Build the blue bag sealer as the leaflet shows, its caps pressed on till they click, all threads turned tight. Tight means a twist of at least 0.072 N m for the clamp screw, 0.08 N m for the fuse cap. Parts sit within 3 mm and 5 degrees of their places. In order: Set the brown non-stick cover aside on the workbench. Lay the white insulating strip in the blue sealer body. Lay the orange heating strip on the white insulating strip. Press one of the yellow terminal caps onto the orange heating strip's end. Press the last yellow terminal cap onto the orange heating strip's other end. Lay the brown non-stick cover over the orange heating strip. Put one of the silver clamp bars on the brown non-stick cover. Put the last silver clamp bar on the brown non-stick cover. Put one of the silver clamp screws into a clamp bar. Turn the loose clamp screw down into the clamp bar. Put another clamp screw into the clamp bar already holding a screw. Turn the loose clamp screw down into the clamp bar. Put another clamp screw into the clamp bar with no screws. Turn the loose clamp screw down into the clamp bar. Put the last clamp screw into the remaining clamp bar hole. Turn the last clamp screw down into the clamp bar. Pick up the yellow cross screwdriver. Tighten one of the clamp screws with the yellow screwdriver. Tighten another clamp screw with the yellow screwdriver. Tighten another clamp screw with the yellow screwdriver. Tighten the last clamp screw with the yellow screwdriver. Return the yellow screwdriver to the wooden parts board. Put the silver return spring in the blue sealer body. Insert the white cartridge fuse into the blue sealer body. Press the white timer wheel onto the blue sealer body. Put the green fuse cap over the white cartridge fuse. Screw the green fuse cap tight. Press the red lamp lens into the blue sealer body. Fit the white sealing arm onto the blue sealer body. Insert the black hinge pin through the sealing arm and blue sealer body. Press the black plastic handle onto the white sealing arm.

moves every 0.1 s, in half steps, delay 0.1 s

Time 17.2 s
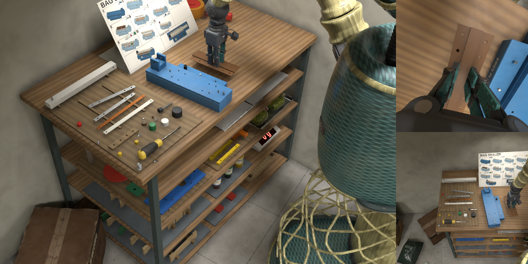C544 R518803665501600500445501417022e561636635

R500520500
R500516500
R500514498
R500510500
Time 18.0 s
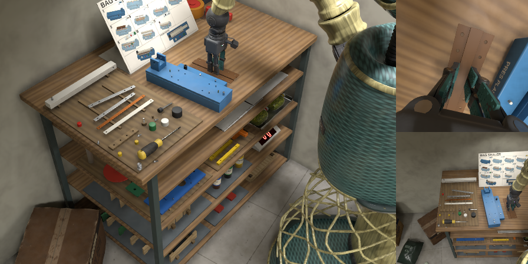C544 R518811665500600500445500417022e557641639

hold
R500500500500500500510
hold
hold
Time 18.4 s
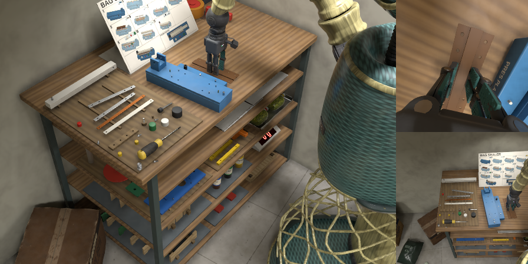C544 R518811665500600500445500417033e557641639

R500500498
hold
hold
hold
R500490500
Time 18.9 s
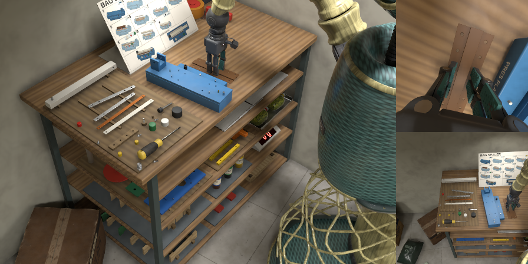C544 R518811664500600500445500417032e556641639

R499478498500500500507
R493460494500498500500
R485442486500492500500
R468432471500482500500
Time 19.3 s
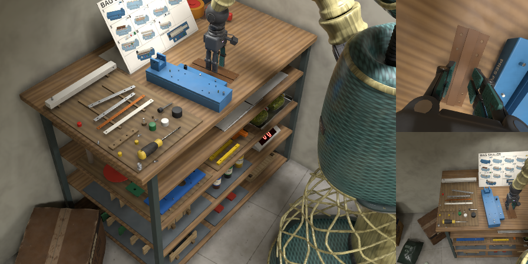C544 R517803663500600500447500415039e561637635

R452434455500474500500
R433450440500464500500
R421468430500456500500
R414484424500452500500
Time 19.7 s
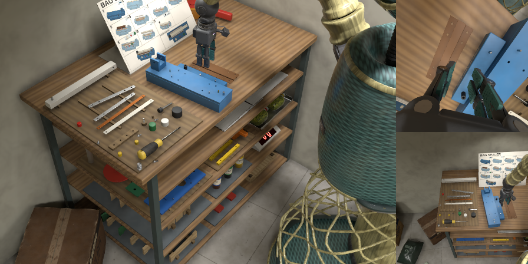C544 R504792651500600501470501405039e563632625

R414494424500452500500
R414500423500454500500
R414500424498454501500
R412500424498452501500
